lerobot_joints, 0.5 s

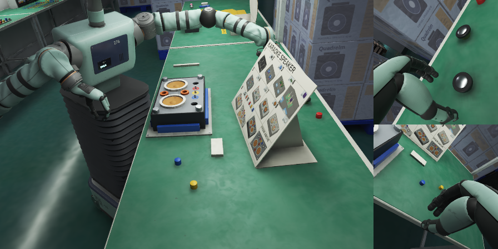R joints 36 78 3 125 111 -98 52, 466 -295 183, 0 0 -100, 91 42 0, 17, tips 13 24 105, 18 54 106, 3 54 106. L joints 87 69 -85 54 98 -50 44, 695 483 57, 0 0 -100, -95 -32 0, 62, tips 13 -2 104, 18 -77 105, 3 -77 105. Torso joints 168. Base. Camera 1193 -653 612, -59 59 -54, 75 66 -9
{"right_j1.pos": 35.5, "right_j2.pos": 77.6, "right_j3.pos": 3.4, "right_j4.pos": 125.3, "right_j5.pos": 111.0, "right_j6.pos": -98.4, "right_j7.pos": 51.5, "right_grip.pos": 22, "right_thumb_x.pos": 12.7, "right_thumb_y.pos": 23.9, "right_thumb_z.pos": 105.2, "right_index_x.pos": 18.2, "right_index_y.pos": 54.2, "right_index_z.pos": 105.7, "right_middle_x.pos": 3.5, "right_middle_y.pos": 53.8, "right_middle_z.pos": 105.5, "left_j1.pos": 86.6, "left_j2.pos": 69.1, "left_j3.pos": -85.5, "left_j4.pos": 54.4, "left_j5.pos": 98.5, "left_j6.pos": -50.1, "left_j7.pos": 44.2, "left_grip.pos": 77, "left_thumb_x.pos": 12.8, "left_thumb_y.pos": -1.8, "left_thumb_z.pos": 104.3, "left_index_x.pos": 17.7, "left_index_y.pos": -76.6, "left_index_z.pos": 105.2, "left_middle_x.pos": 3.4, "left_middle_y.pos": -76.9, "left_middle_z.pos": 104.9, "t1.pos": 168.5, "forward.pos": 0.0, "left.pos": 0.0, "turn_left.pos": 0.0}

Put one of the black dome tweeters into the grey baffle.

{"right_j1.pos": 35.5, "right_j2.pos": 77.5, "right_j3.pos": 3.3, "right_j4.pos": 125.2, "right_j5.pos": 110.9, "right_j6.pos": -98.4, "right_j7.pos": 51.5, "right_grip.pos": 22, "right_thumb_x.pos": 12.9, "right_thumb_y.pos": 24.1, "right_thumb_z.pos": 105.2, "right_index_x.pos": 18.2, "right_index_y.pos": 54.2, "right_index_z.pos": 105.7, "right_middle_x.pos": 3.4, "right_middle_y.pos": 53.8, "right_middle_z.pos": 105.6, "left_j1.pos": 86.6, "left_j2.pos": 67.1, "left_j3.pos": -85.7, "left_j4.pos": 53.3, "left_j5.pos": 97.5, "left_j6.pos": -50.0, "left_j7.pos": 45.4, "left_grip.pos": 68, "left_thumb_x.pos": 12.8, "left_thumb_y.pos": -7.8, "left_thumb_z.pos": 104.3, "left_index_x.pos": 17.7, "left_index_y.pos": -71.6, "left_index_z.pos": 105.2, "left_middle_x.pos": 3.4, "left_middle_y.pos": -71.9, "left_middle_z.pos": 104.9, "t1.pos": 168.5, "forward.pos": 0.0, "left.pos": 0.1, "turn_left.pos": 0.0}
